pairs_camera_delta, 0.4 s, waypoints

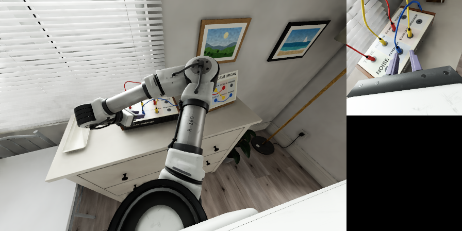R -166 -5 564, 44 -3 90, 82 42 -39, 29. Base. Head -15 47. Camera 505, 0 -69 -73

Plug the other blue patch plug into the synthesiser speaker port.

position x=+19 y=+11 z=-11 rotation rx=-9.5 ry=+5.4 rz=+27.1 grip=+14 | base forward=+0 left=+0 turn_left=+0.0 | head pan=+0.1 tilt=+0.0
